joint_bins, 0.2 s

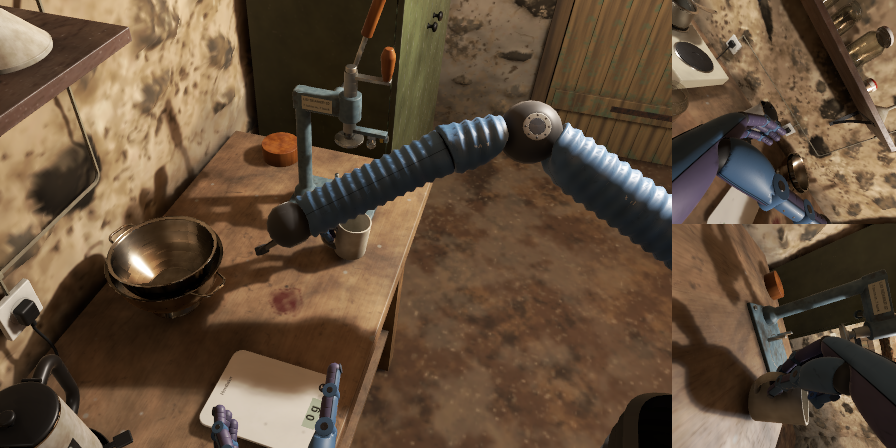R joints 125 15 -136 68 89 -106 99, 883 -279 949, -34 -34 -87, 35 -91 22, 0, tips 15 39 144, 20 51 142, 8 46 141, -9 36 58. L joints 62 34 1 120 49 -83 119, 735 309 1283, 56 -82 7, -79 -52 33, 116, tips 15 27 139, 23 -111 142, 6 -111 142, -11 -111 137. Torso joints 236. Camera 566 615 1864, 23 -70 -68, -95 -32 1

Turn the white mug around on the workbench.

128 128 128 128 128 128 128 0 127 128 128 128 128 128 128 128 128 128 128 128 128 128 128 128 128 128 128 255 128 128 128 128 128 128 128 128 128 128 128 128 128
